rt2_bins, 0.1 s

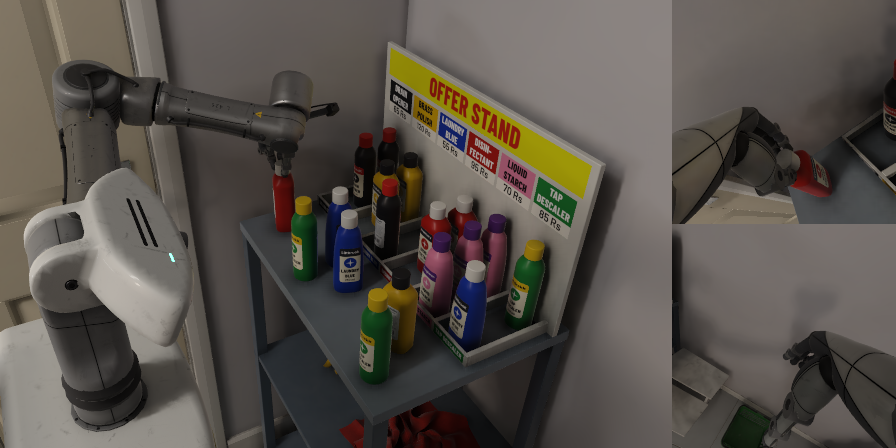R 488 -464 436, 0 0 -100, 100 0 0, 104, tips 9 -10 133, 25 112 135, 7 113 135, -11 113 131. L 488 648 157, 0 0 -100, -1 -100 0, 22, tips 15 -32 134, 26 -70 136, 7 -69 135, -11 -43 66. Base. Camera 68 -439 826, 37 73 -58, 89 -45 0

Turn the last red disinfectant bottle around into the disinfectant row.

0 128 128 128 128 128 128 0 128 128 128 128 128 128 128 128 128 128 128 128 128 128 136 128 128 128 239 128 128 128 128 128 128 128 128 128 128 128 127 128 128 128
